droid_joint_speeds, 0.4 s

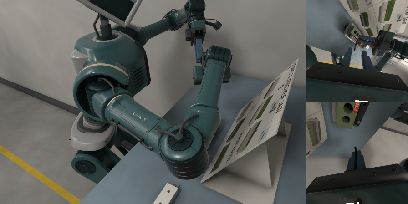R joints 89 51 -73 121 -69 67 -20, 373 -56 172, 1 63 -77, -100 0 -1, 5. L joints 95 45 -66 120 -65 70 -101, 353 28 244, 2 -68 -74, -2 -74 68, 30. Torso joints 326. Base. Camera 232 -778 586, -7 83 -55, 100 4 -6

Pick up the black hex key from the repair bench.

[-0.08, 0.24, 0.12, 0.16, 0.15, -0.11, -0.08, 1.00, -0.07, -0.21, -0.11, -0.01, -0.19, -0.16, 0.16, 0.73, 0.000, 0.000, 0.000, 0.000]
